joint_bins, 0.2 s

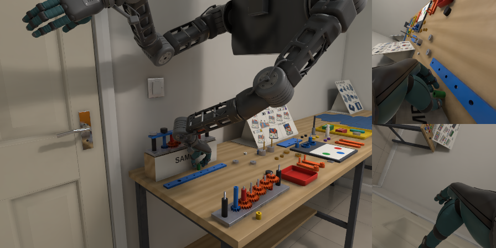R joints 63 11 -46 79 0 -80 -29, 744 -135 534, 53 -72 -44, 75 64 -15, 96, tips 15 -12 123, 21 106 124, 4 106 125, -13 107 122. L joints 34 -13 -86 46 81 -77 -148, 222 -186 28, -10 -41 -90, 97 -23 0, 23, tips 15 -28 124, 24 -66 126, 6 -66 125, -10 -40 66. Torso joints 634. Base. Camera 923 579 451, -62 -75 -23, -77 64 -2

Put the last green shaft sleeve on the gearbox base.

128 128 128 128 128 128 128 255 128 128 128 128 128 128 128 128 128 128 128 128 128 127 128 127 128 128 127 61 128 128 128 128 128 128 128 128 128 128 128 128 128 128 128 128
